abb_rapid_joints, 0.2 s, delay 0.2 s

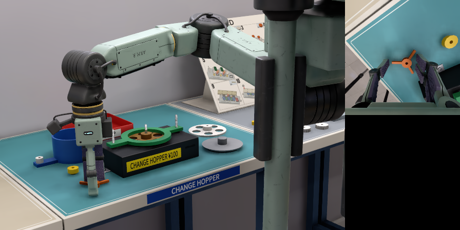R joints -5 103 -89 115 -78 86 43, 427 393 18, 0 0 -100, 97 -24 0, 66. Torso joints 606. Base. Camera -683 594 479, 91 -31 -28, -34 -94 -3
MoveAbsJ [-4.6,102.7,-89.0,115.0,-78.0,85.7,43.2], vmax, fine, tool0;
g_MoveTo 65.8;
Set_torso [606.3];
Set_base [0.0,0.0,0.0];

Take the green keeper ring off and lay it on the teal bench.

MoveAbsJ [-3.7,105.7,-84.9,113.9,-73.6,88.3,44.4], vmax, fine, tool0;
g_MoveTo 35.8;
